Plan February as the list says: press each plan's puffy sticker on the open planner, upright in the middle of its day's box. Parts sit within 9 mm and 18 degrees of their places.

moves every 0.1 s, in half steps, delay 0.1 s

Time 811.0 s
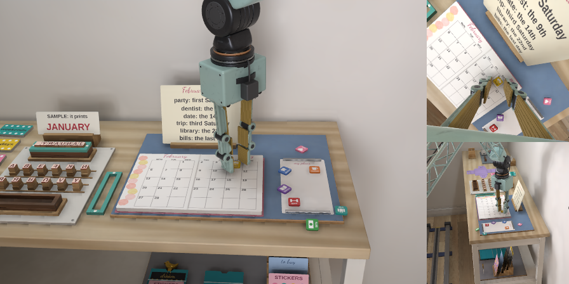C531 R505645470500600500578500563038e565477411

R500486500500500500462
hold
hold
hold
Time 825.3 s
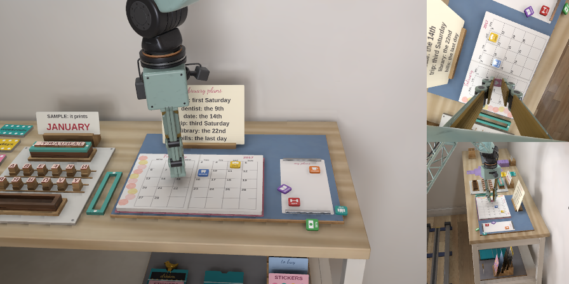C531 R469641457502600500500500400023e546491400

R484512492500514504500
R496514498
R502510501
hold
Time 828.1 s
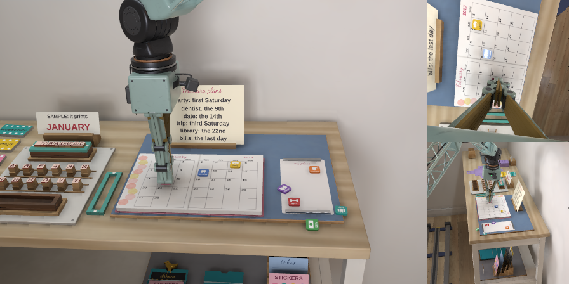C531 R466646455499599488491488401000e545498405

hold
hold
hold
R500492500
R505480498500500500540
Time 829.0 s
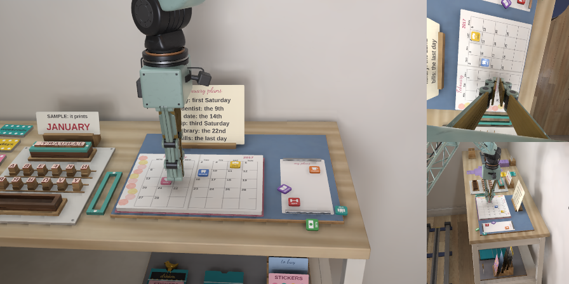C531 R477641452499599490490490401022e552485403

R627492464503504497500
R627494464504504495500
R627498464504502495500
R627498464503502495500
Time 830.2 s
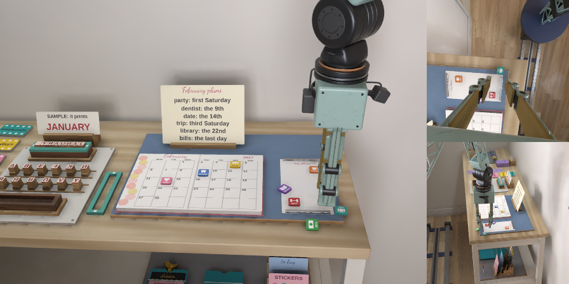C531 R553641430497600501483500401044e586447398

R528512491
R508520497
R500516500
R499508502
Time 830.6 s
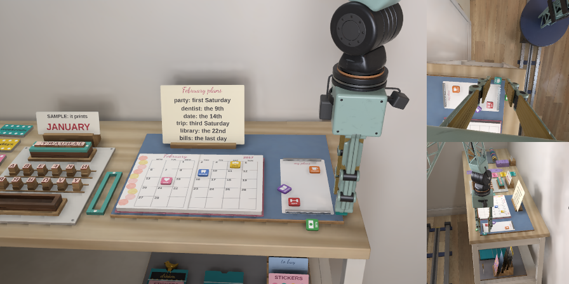C531 R557644429500600500483500402044e585448399

hold
hold
hold
R498516499500498500500
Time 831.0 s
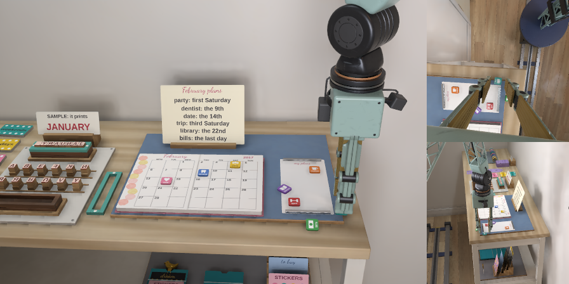C531 R557644429500600500483500402044e585448399

R497532501500496500500
R497530501
R500514500500498500476
hold
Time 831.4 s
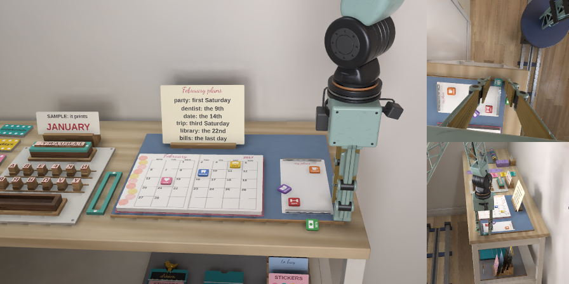C531 R557648429501600500484500401044e582452401

hold
R500502500
hold
R500502500500500500493
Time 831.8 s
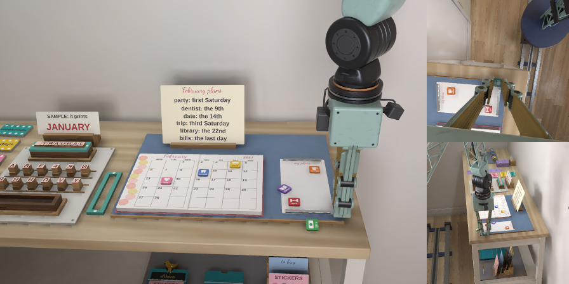C531 R557649429500600500485500401023e582452402

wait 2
R500500500
R500488500
R497472501500496500500
R486460507500476500500
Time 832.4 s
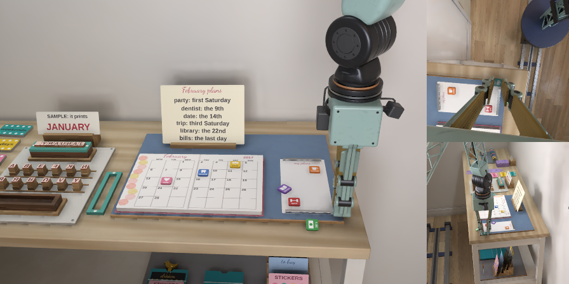C531 R557646429500600500486500401023e584450400

R473462512500454500500
R458476518498432499500
R451488521500418500500
R447498524500412500500
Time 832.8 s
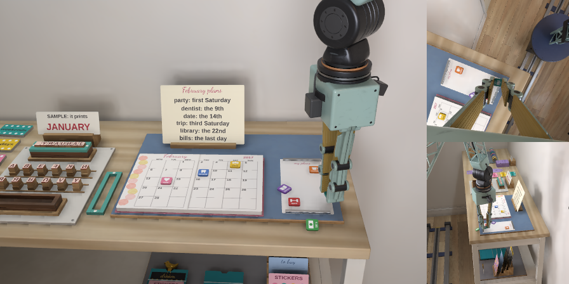C531 R549640433501600500531499405023e583449397

R448498522499412502500
R447496524501412503500
R447498524501412503500
R448500522501412503500
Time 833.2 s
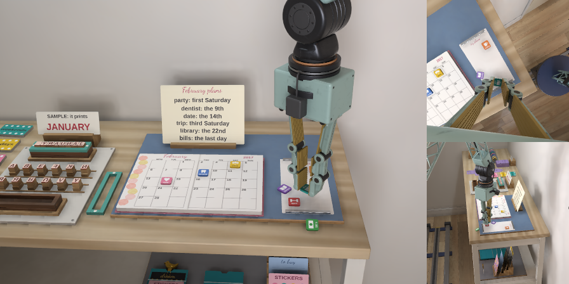C531 R539640437501600499577499436023e580451398

R450500523501414503500
R451500521501416503500
R452500522501416503500
R450502523501414503500
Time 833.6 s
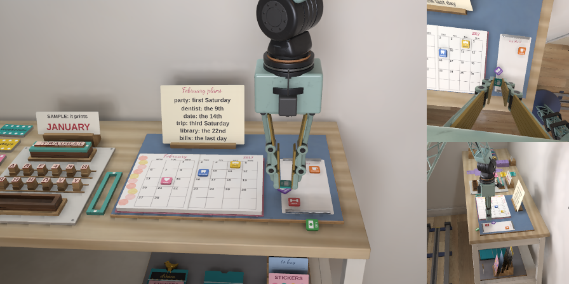C531 R527640442501600500600499502023e574456398

R450502523501416503500
R451502521501416503500
R451502521501414503500
R451502521501414503500
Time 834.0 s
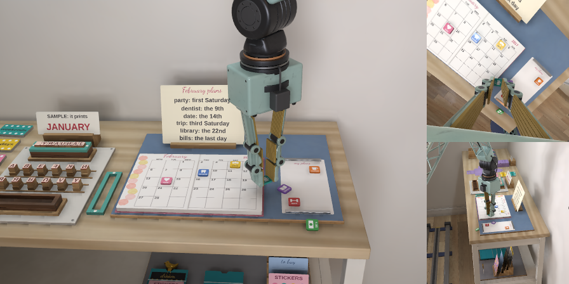C531 R517640447501600499580500560023e569461400

R451504521502416501500
R450508523502416501500
R450506523501418503500
R461506517501434503500
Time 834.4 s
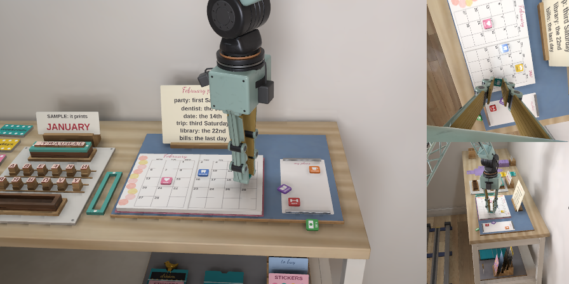C531 R507641452501600499531500595023e564468401

R474502512501454503500
R487506505501476503500
R495516502
R500516500
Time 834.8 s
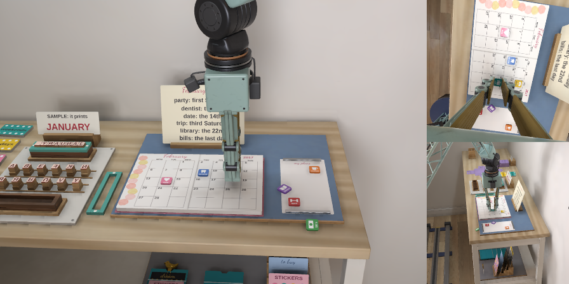C531 R503643453500600500509500600023e562471402

hold
hold
hold
R499508497
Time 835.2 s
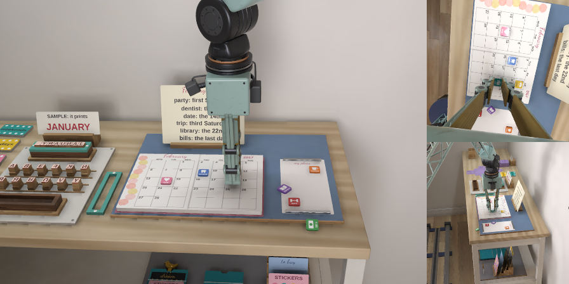C531 R503643453500600500510500600023e562471402

R499516497
R499516497
R501508498500500500510
hold
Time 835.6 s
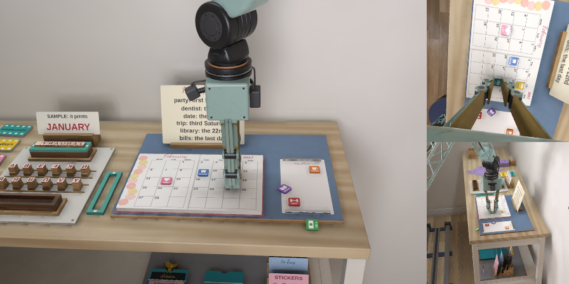C531 R503646453500600500510500600023e561472403

hold
hold
hold
hold
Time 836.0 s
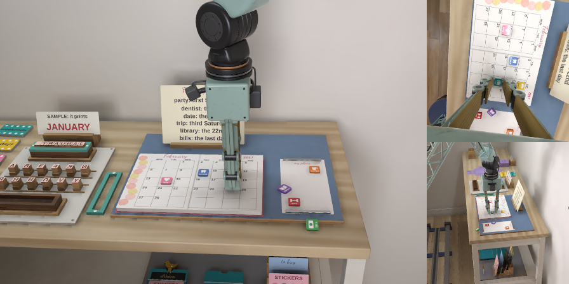C531 R503646453500600500510500600033e561472402

R499500502
R499492502
R500484500500500500467
R501484498
R500494500
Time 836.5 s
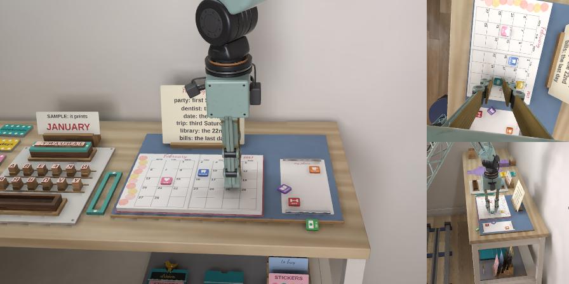C531 R503643453500600500510500600019e562470402

hold
hold
hold
hold
R500504496488500501500
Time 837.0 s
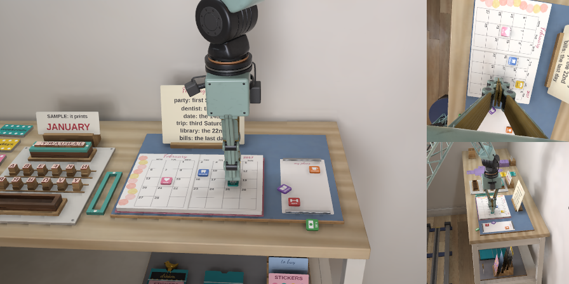C531 R503644453500600500510500600000e562471402

R500508491477500502500
R498510495479500502500
R499508497490500502500
R498508499
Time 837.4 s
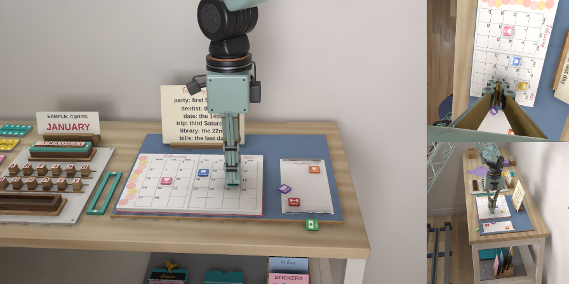C531 R503645452500599489509511599000e563475407

R502510501
hold
hold
R500492500
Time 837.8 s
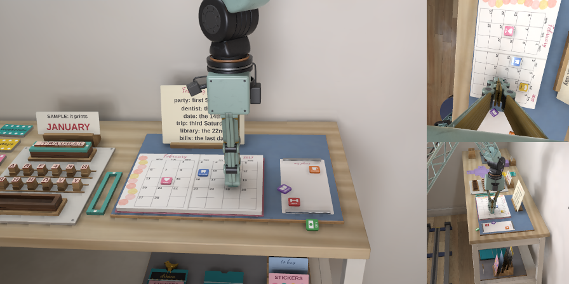C531 R503646452499599488509512599000e563475407

R504480500500496500534
R522472499502480501500
R546474497505460503500
R569484494509440504500
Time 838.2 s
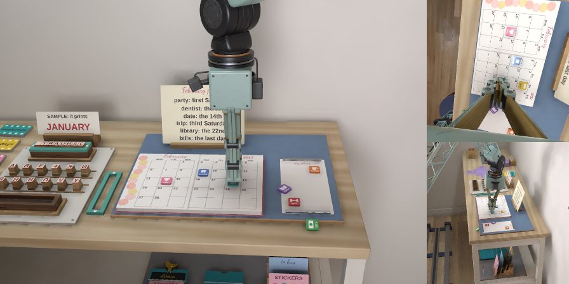C531 R506642452499599489500511599009e566470405

R584492490511426505500
R592500492512420503500
R589504493511422501500
R569504494508440497500
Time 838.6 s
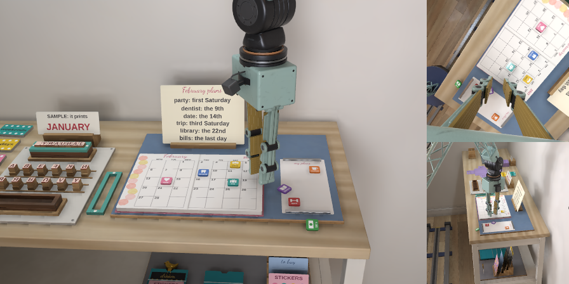C531 R523641450498600497449501586034e575460403

R544504496504462495500
R519510498502482496500
R506518501
R500518500
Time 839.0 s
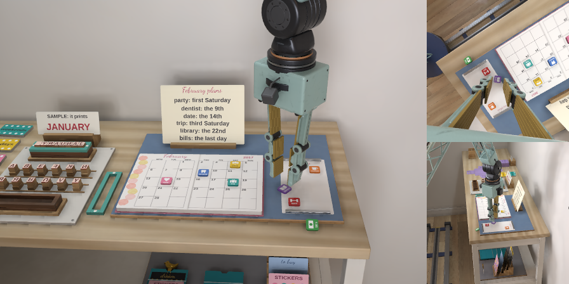C531 R531642449499600500429499571034e577458403

hold
hold
hold
hold
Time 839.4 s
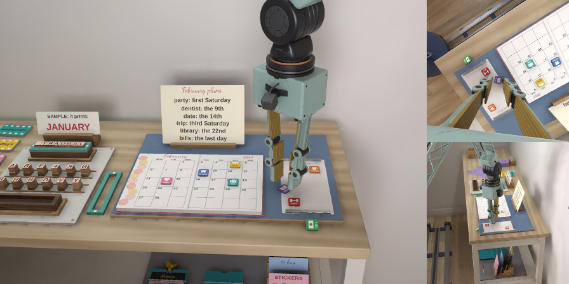C531 R531644449500600500429500571034e576459404

R500516500500502500500
R501528503500504500500
R501528503
R500514500
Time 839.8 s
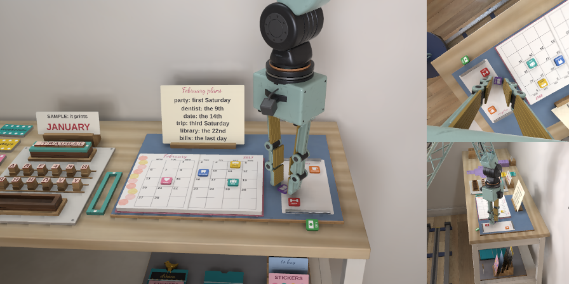C531 R531648449500600500431500572034e575461405

R500506500
R500504500500500500486
hold
hold
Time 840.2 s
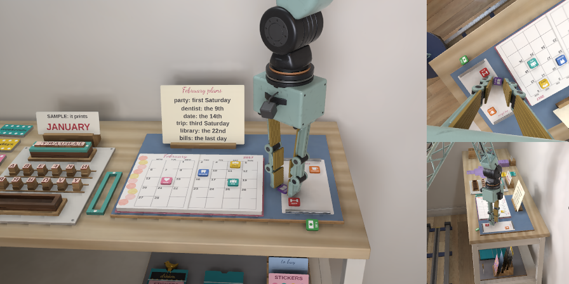C531 R531649449500600500431500572028e574463406

hold
R500502500500500500493
hold
R500500500
R500488500
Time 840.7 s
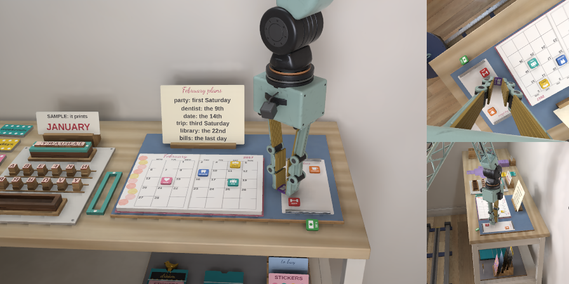C531 R531649449500600500431500572023e574463406

R496472500500502500500
R472460498500512500500
R444460496500524500500
R416472496499534497500
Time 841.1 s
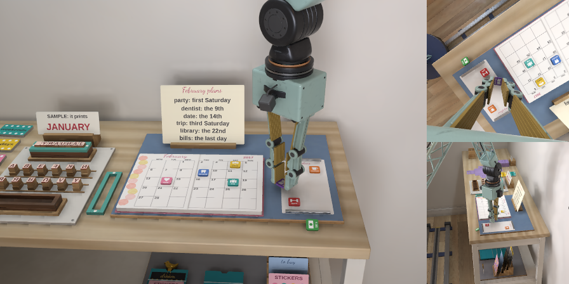C531 R528643449499600500435500576023e574460402

R399486495501542498500
R390498495500546500500
R388500494501548503500
R388500494502548505500
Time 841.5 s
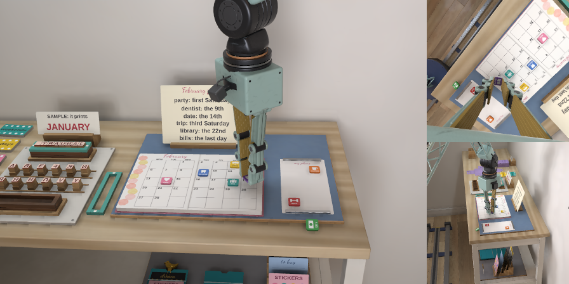C531 R507640448502600499461501592023e563467398

R388506494502548505500
R388510494503546503500
R394512495501544503500
R418510495500534504500
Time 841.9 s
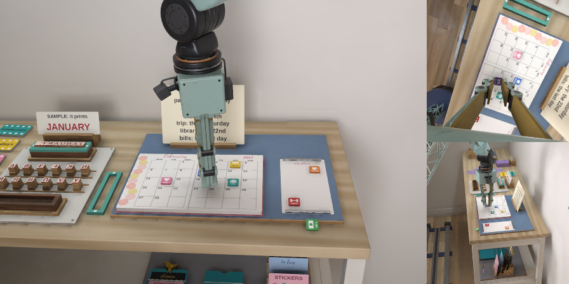C531 R484640447502600500495500600023e551478396

R448506498502522505500
R474510499502510505500
R491516500
hold
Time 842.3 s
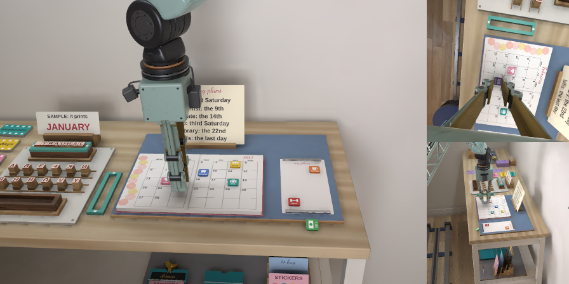C531 R474642446501600500509500600023e548483395

R502504501499500502500
hold
hold
R502508501
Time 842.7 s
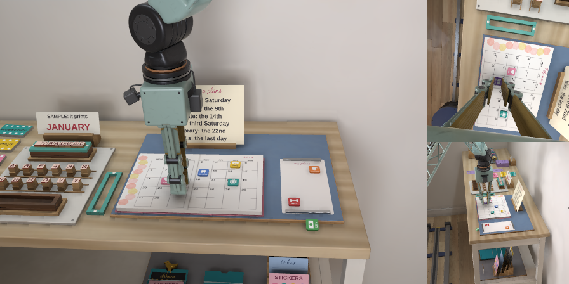C531 R474643447500600500509500600023e548482395

R502516501
R501516503
R499508502500500500510
R500502500
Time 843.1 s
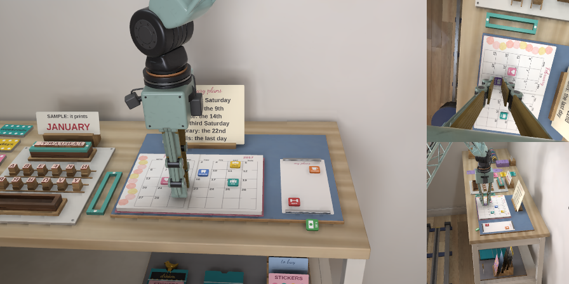C531 R474646447500600500509500600023e547484396

R500502500
hold
hold
R500492500
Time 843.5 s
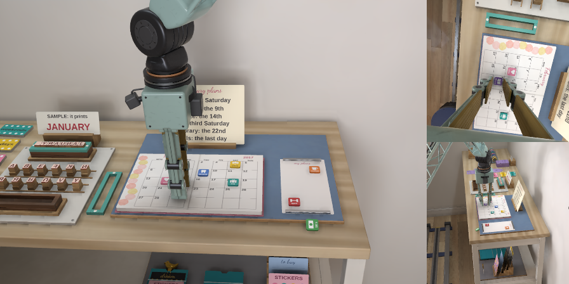C531 R474646447500600500509500600033e547484396

R500484500500500500467
R500486500
hold
R500502500
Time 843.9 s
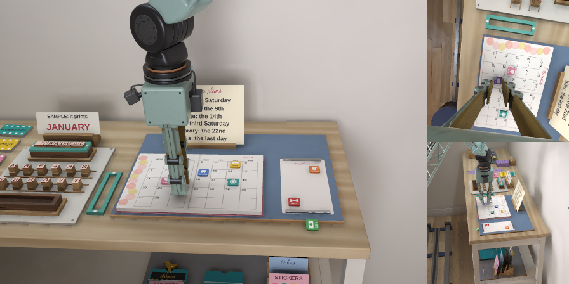C531 R474644447500600500509500600012e548483396

hold
hold
hold
R495504496488500501500
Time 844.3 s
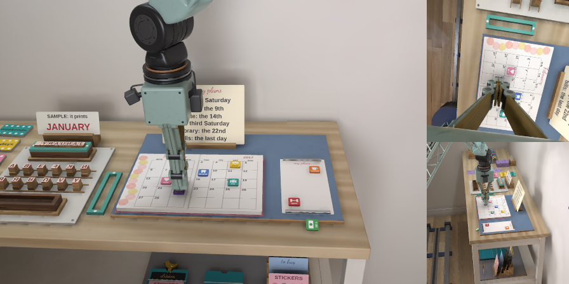C531 R474644447500600500509500600000e548483396

R493506492477500502500
R493510497479500502500
R496508498
R498508499
